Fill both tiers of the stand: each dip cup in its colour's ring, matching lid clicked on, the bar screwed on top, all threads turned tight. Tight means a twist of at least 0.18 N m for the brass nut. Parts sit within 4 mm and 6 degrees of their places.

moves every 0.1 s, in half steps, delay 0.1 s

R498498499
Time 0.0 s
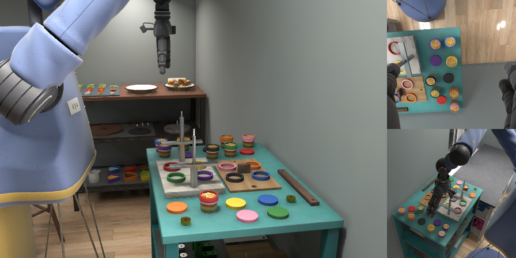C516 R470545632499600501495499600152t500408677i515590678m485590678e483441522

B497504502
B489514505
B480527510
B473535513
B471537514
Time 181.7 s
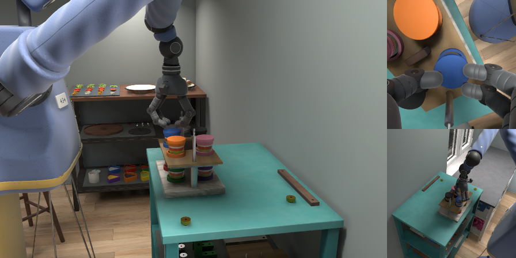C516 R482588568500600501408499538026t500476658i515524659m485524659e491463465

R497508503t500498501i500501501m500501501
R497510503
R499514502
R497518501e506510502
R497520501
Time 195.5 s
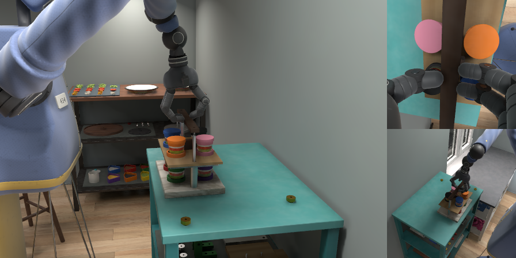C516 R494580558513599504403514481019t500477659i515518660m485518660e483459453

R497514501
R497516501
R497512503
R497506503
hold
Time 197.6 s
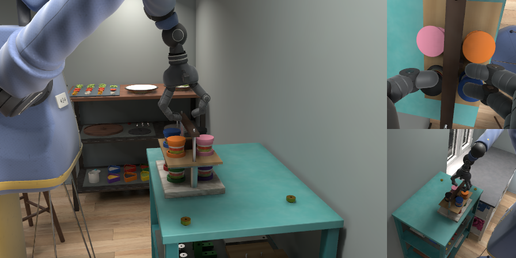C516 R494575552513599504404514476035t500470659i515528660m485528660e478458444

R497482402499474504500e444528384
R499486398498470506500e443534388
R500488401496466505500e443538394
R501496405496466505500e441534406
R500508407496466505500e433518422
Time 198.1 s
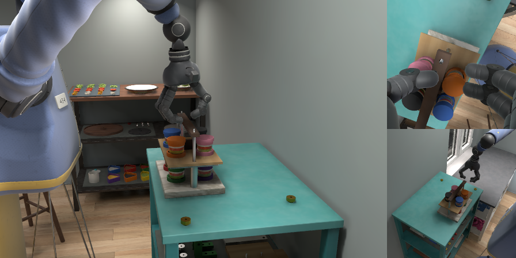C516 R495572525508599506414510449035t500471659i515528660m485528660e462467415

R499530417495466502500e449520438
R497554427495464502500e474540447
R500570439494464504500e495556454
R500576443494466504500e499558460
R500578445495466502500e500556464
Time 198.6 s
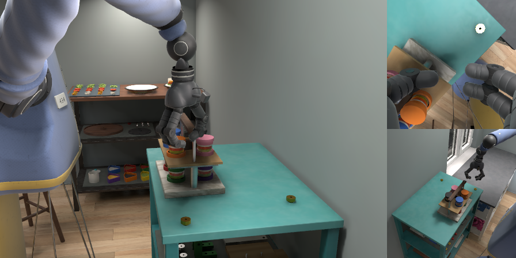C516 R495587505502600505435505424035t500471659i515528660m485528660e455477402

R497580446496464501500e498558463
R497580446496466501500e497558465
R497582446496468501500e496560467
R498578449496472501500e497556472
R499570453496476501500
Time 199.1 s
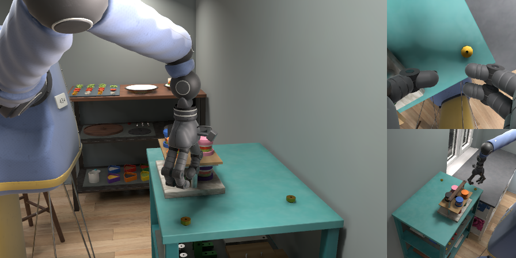C516 R495610489499600502461502408035t500471659i515528660m485528660e455491394

R499552466496482499500e496552475
R497534478496488499500e498546480
R498516489e496524486
hold
hold
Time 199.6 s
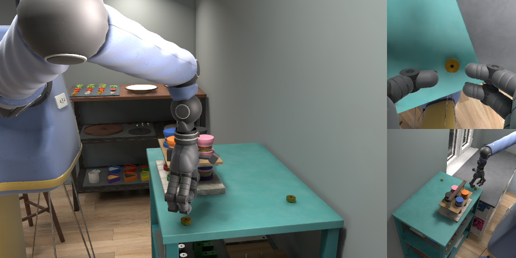C516 R495619483499600500470500405035t500471659i515528660m485528660e455499390

hold
R497514501
R497532501501500498500
R499544502
R499542502t500503500i500496500m500496500
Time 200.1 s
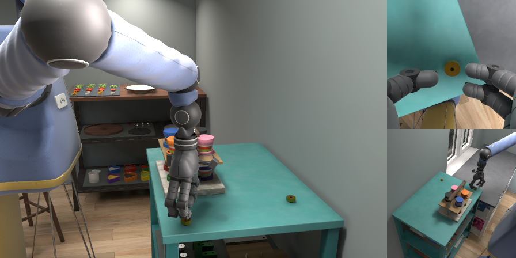C516 R495625483500600500470500405035t500471659i515528660m485528660e457502390

R497534503t500504500i500495500m500495500e507518498
R497520501t500504500
R497508501t500503500i500495500m500495500
Rt500503500i500495500m500495500
Rt500503500i500495500m500495500
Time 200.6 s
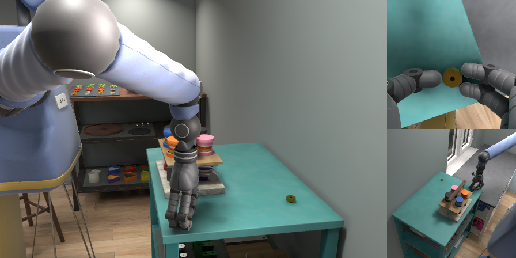C516 R495631483500600500470500405023t500476659i515521660m485521660e459504391

Rt500504500i500495500m500495500
Rt500499500i500501500m500495500
R497498501t500500499i500499500m500500501
Rt500504497i500496498m500498498
Rt500509496i500493497m500496497
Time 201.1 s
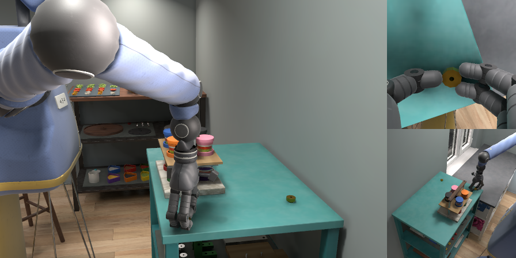C516 R495631483500600500470500405019t500477658i515519660m485517660e458504391

R499494504m500495497
R499480504i500494497
R499462504500498500500t500508497i500492497m500493497
R497438509500490500500
R499416516500478500500i500492497e480458502
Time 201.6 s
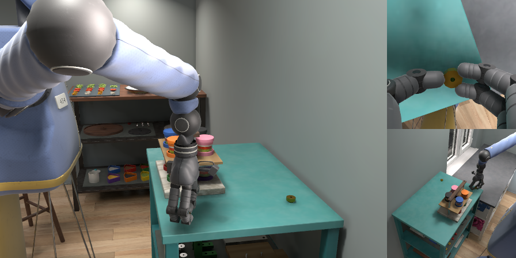C516 R495624484500600500473500404015t500479658i515517660m485516659e456502390

R501404528500462500500t500509496i500492496m500492497
R502400532499452502500t500510495i500491496
R501402534499446502500t500511494i500490495m500491496e494446523
R501402534499440502500t500511495e492442523
R501400534499436502500e492444525
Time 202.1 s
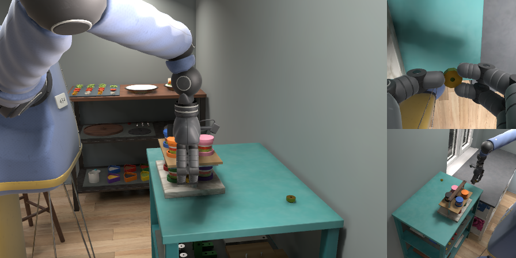C516 R496598492500600500518500402014t500480658i515517660m485516659e454485396

R501400534499436502500e490446524
R502402537500436500500e488446528
R504402539500436500500e492446531
R504404546499434502500e496446537
R503416554499436502500e499440546
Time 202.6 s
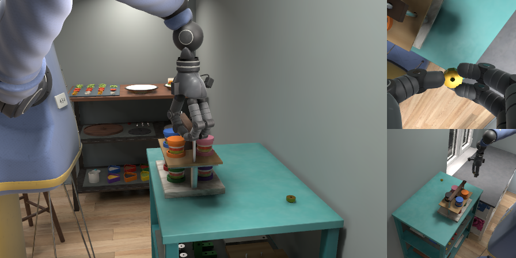C516 R497572502500600500571500430014t500480658i515517660m485516659e452469405

R505450573499438502500e507426568
R509484592500442500500e527436581
R509504598500448500500e545462579
R508510589500456500500e548480569
R505510567500468500500e540492551
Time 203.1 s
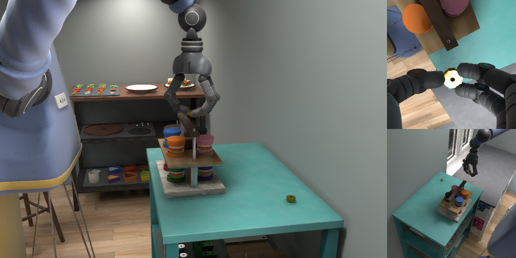C516 R500567524499600498597500474014t500480658i515517660m485516659e460453426

R502506545503480499500e524498529
R499502523
hold
hold
R499498504500500500500
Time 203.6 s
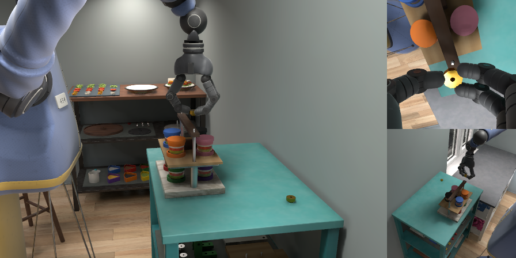C516 R500568530500600499598500483014t500480658i515517660m485516659e463452431

hold
R499500504
R497512501503500497500
R497524501504500495500
R497534501504500495500
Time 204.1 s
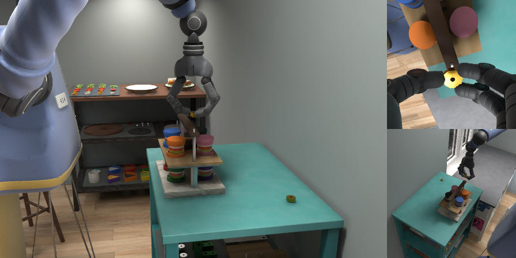C516 R500571530502600501598499483014t500480658i515517660m485516659e464454430

R499538504
R497532503501500498500
R497520503
R497514503
R497512501
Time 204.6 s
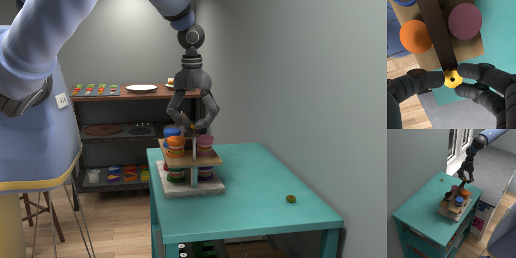C516 R500579530503600501598497483014t500480658i515517660m485516659e468459429

hold
hold
hold
R499500502501538498500e499500502
R499500504501578498500t500508496i500492496m500492496
R499498504500596500500t500508497i500492497
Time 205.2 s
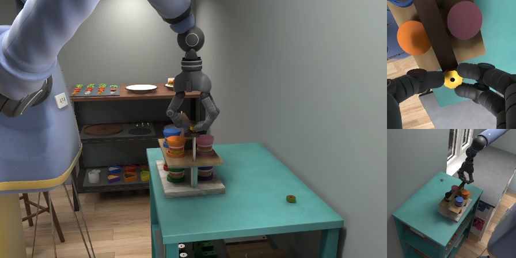C516 R500580530504600501593497465014t500480658i515516659m485515659e468459430

R499498502500598500500i500493497e509506510
R499500502500598500500t500507497m500493497
R499500502498596499500e508504507
R499500502500596500500
R499500502500596500500e509506503
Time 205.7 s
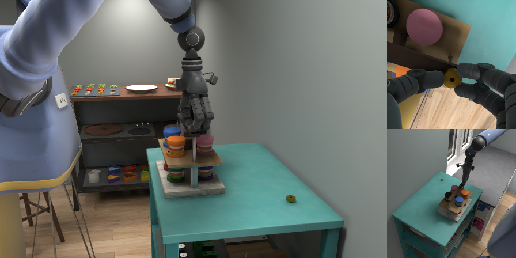C516 R501580530503600498530497405014t500479658i515516659m485515659e471460432

R499500502500596500500
R499500502498598499500
R500498500498600499500e507512498
R498500499500600500500
R498500499500600500500e505514491
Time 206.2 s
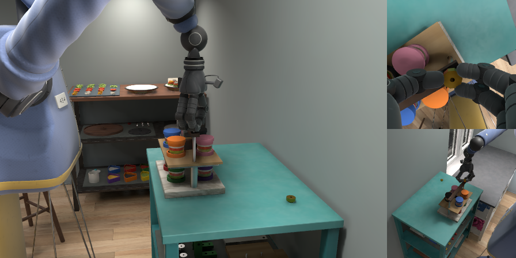C516 R501580530500600496443497418014t500479658i515516659m485515659e473462433

R498500499500600500500
R497500501500598500500
R498500499500598500500e503518486
R498500499500598500500
R496498501500596500500
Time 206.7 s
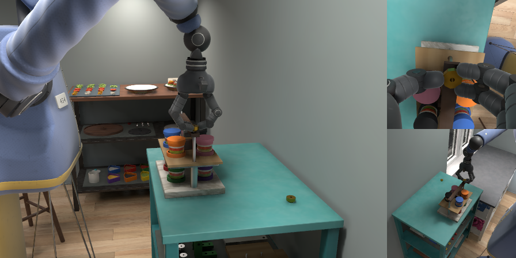C516 R501580530497600498400497495014t500479658i515516659m485515659e474465430

R496500501500596500500e501518484
R496500501500596500500
R496498501500596500500e499516483
R496500501500596500500
R496500501500596500500e499518483
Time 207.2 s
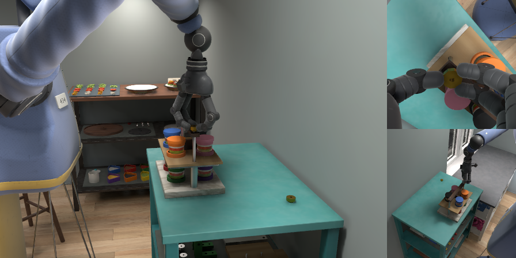C516 R501580530497600501434497575014t500479658i515516659m485515659e474469426

R496500501500596500500
R496500501500596500500e499516485
R496500501500596500500
R495500502500596500500e498512487
R495500502500594500500
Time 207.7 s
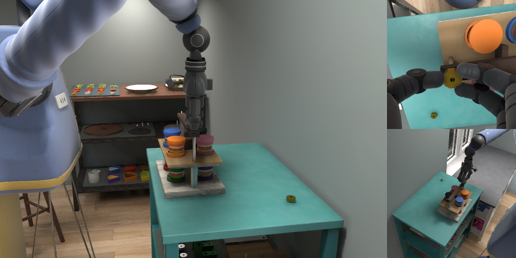C516 R501580530498600504517497598014t500479658i515516659m485515659e474472424

R495498502501594498500
R497500503501594498500e500508494
R497500503500594500500
R497498503500590500500
R497500503500560500500e503506499
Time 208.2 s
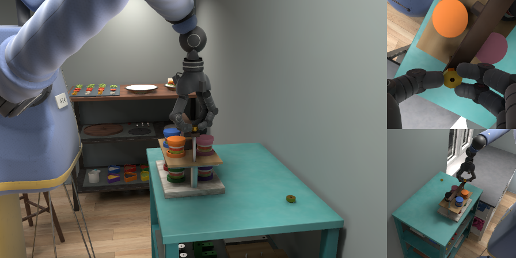C516 R501580530502600504587497550014t500479658i515516659m485515659e475473423

hold
hold
hold
R497498501t500504499i500497499m500496498e494496498
R496496501498496499500t500501500i500499500m500499500e489484501
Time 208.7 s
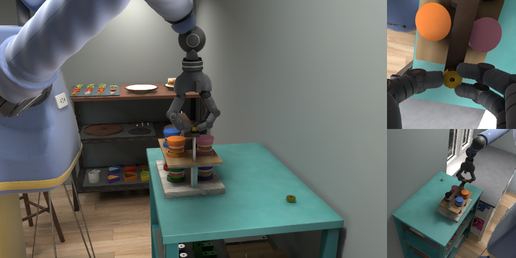C516 R501580530502600503594497533014t500479658i515516659m485515659e474472424

R495494502497492501500t500499500i500501500m500501500e490478511
R497494503494486504500t500497500i500502500m500502500e495476515
R497494501497456503500t500496499i500503499m500503499e494482511
R497496501497424501500t500496499i500503499m500504499
R497496501500408500500t500498500e494496498
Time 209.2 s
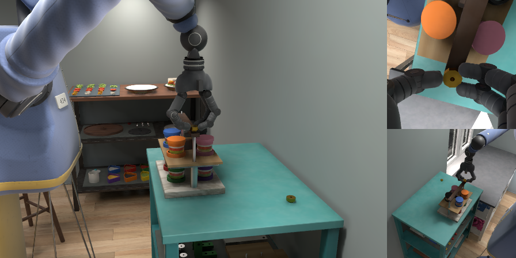C516 R500579530500600501584500555021t500475658i515520660m485519659e473466427

R499498502500404500500
R499496502500404500500t500501500e496496499
R499498502500404500500t500501500i500502500m500502500
R499498502498404499500i500502501m500502501e496494501
R499498502498406499500
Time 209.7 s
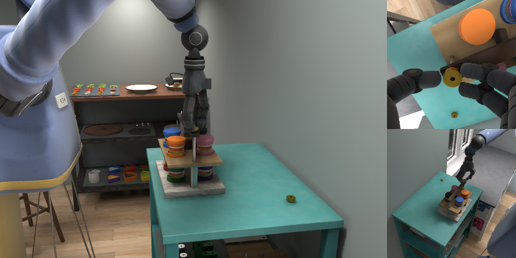C516 R501579530499600501510499599025t500475658i515522659m485522659e472464428

R499496502500404500500e496494501
R499496502500404500500
R497498501500404500500e496494501
R497498503500406500500
R499496504500406500500e496496505
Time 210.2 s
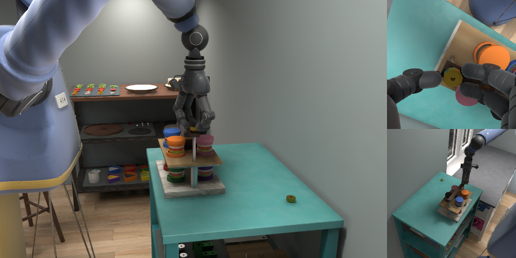C516 R501579530499600500429500571026t500475658i515523660m485523660e471462429

R499496504500404500500
R499498504500404500500e497494503
R497498503500404500500
R497498503498406499500
R497498503498408499500
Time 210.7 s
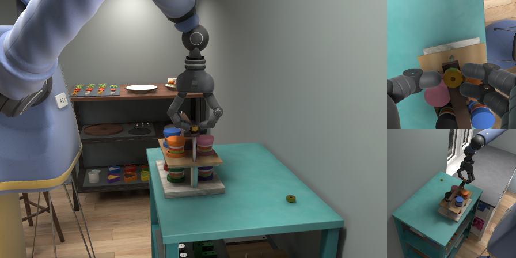C516 R501579530500600500401500490026t500475658i515523660m485523660e470460431

R497498503500408500500
R497498503500406500500
R497498503500404500500
R497498503500404500500e496498499
R497498503500404500500
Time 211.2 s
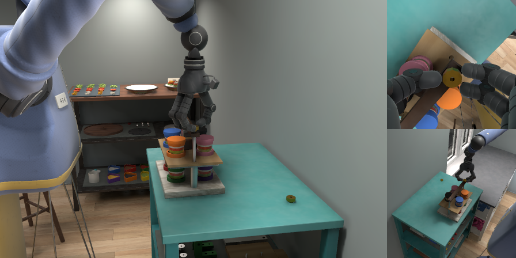C516 R501579531500600500444500417026t500475658i515523660m485523660e470459431

R495496502500404500500e492496497
R495496502500406500500
R496496501500406500500e492496497
R497498501500406500500
R497498501500404500500e494496498
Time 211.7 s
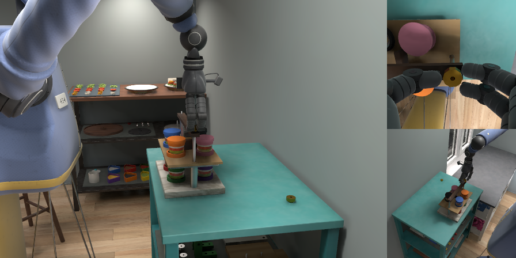C516 R501579531501600500529500404026t500475658i515523660m485523660e468457431

R496498501500404500500
R496498501500404500500e492496497
R497498501500406500500
R497496501500406500500t500502500i500498500m500498500
R497496501500432500500t500506500i500495500m500495500e496498501
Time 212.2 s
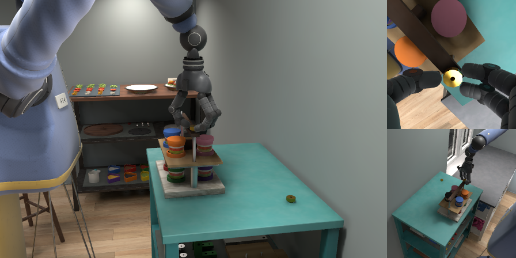C516 R500579530500600501593500462026t500475658i515523660m485523660e467456431

R497498501498468499500i500495500
Ri500495500m500495500
R497498501500502500500t500499500i500499500m500499500
R497498501500532500500t500502498i500497498m500497498
R497498503500570500500t500505497i500495497m500495497
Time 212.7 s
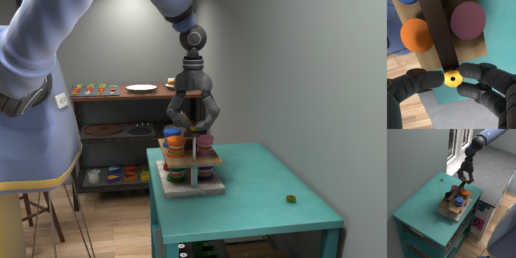C516 R500579530500600501598500482018t500478659i515519661m485519660e466455432

R499498504500592500500t500508496i500494496m500494497e506512494
R499498504500596500500i500494497
R497496503501596498500i500493497m500494498e504510493
R499498502501596498500t500507497
R499498502500596500500e506510494
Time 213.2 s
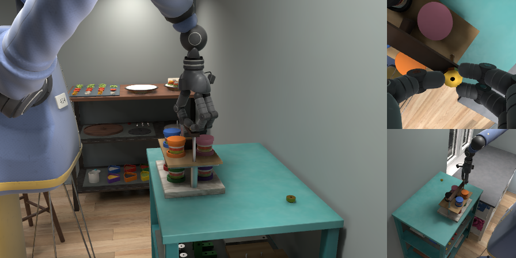C516 R500579531501600500551500414016t500480658i515518660m485518660e468457431

R499498502500596500500
R499498502500596500500e506512494
R499498502501596498500
R499498502501596498500e504512493
R499498502500596500500
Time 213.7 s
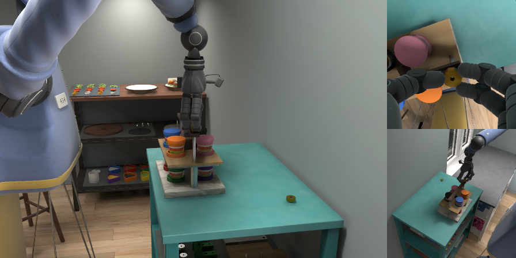C516 R501579531501600500465500406016t500480658i515518660m485518660e470459431

R499498502500596500500e504512493
R499498502500598500500
R498498499501598498500e504514493
R498498499501596498500
R498498499500596500500e503510492
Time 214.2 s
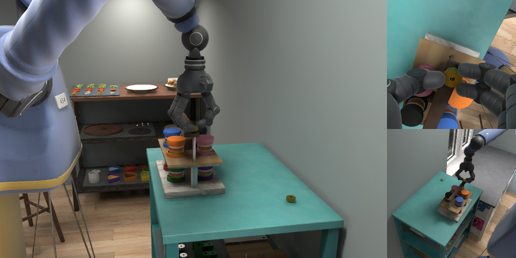C516 R501579530500600500405500470016t500480658i515518660m485518660e471462430

R498498499500596500500
R498498499498596499500
R498498499498596499500e504512493
R497498501501596498500
R496498501501598498500e501510490
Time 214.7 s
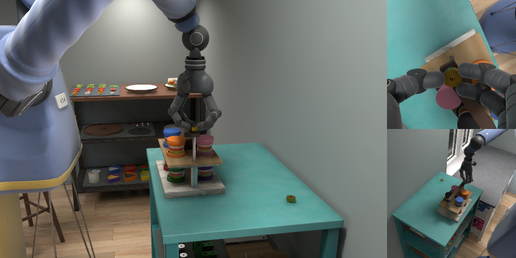C516 R501579530499600500417500556016t500480658i515518660m485518660e472464429

R496498499500596500500
R496498501498596499500e504510495
R496498501498596499500
R496498501500598500500e501510492
R496498501500596500500
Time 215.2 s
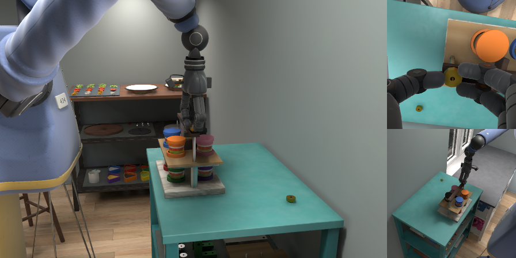C516 R501579530499600500492500600016t500480658i515518660m485518660e473466427

R496498501498596499500
R495500502498596499500e504510493
R495500502501596498500
R495498502500596500500e503510492
R497498503500598500500
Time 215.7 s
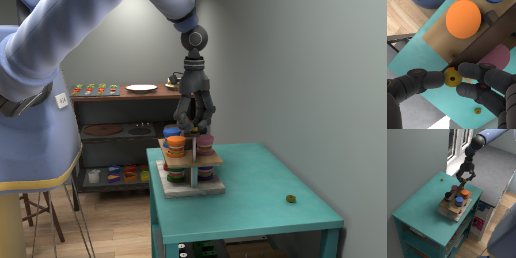C516 R500579530500600501573499568016t500480658i515518660m485518660e474468426

R497498503498574499500
R497498501500536500500
hold
R497498501
Rt500506498i500492496m500493497
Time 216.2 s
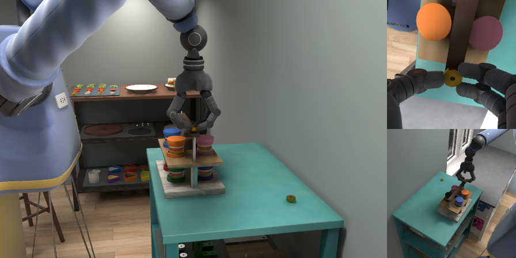C516 R500579530500600501595500531015t500480658i515518660m485518660e475470426

Rt500503499i500496498m500497499e492492499
R497498501500496500500t500500499i500499500m500500501e489484502
R497498501500494500500t500499500i500502500m500502500e489484502
R497498501500494500500t500497500i500503500m500503500e489484502
R497498501500474500500t500496500i500504500m500504500e490488505
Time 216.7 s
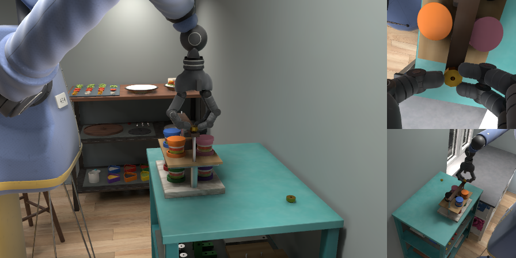C516 R500579530500600501594500534018t500478658i515519661m485519660e472465428

R497498501500438500500i500504500m500504500
R499498502500414500500t500499500e496496499
R499498502500406500500
R497496501500404500500e494494500
R497498501500404500500
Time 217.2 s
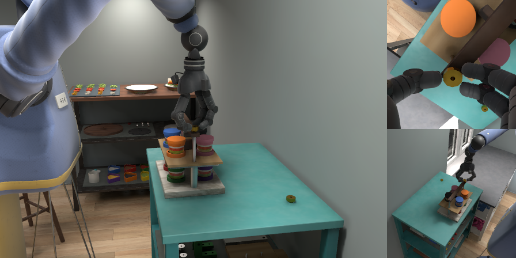C516 R500579530499600501554500584025t500475658i515523661m485523660e471463428

R499496502498406499500e497494503
R499496502498406499500
R499496502500404500500e496494501
R499498502500404500500
R499498504500406500500e497496501
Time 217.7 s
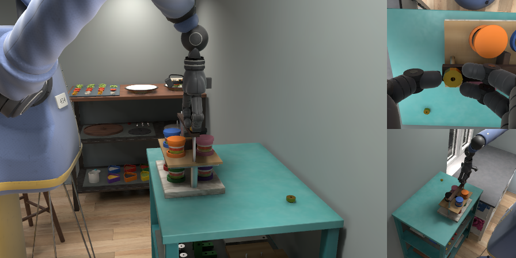C516 R501579530500600500468500595025t500476658i515523661m485523660e470460430

R499498504500408500500e505510498
R499498504500408500500
R499498502500406500500
R497498503498404499500e497494503
R497496503498404499500
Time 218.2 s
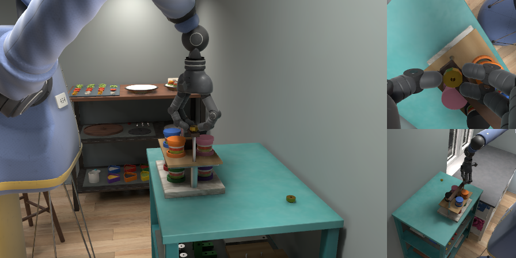C516 R501579530500600500407500536025t500476658i515523661m485523660e470460430

R496496505500404500500e493492502
R499498504500404500500
R497498503500406500500e496494501
R497498503500406500500
R497496503500406500500e494496500
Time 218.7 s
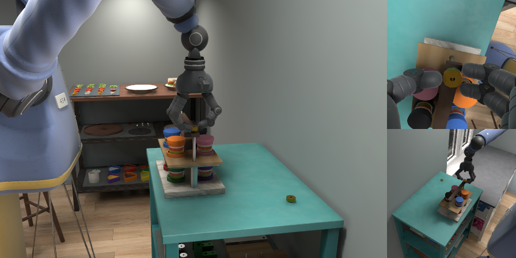C516 R501579530500600500413500450025t500476658i515523661m485523660e469458432

R497498503500404500500
R497498503500404500500e494496500
R496498501500404500500
R496496501500404500500e492494497
R495496502500404500500
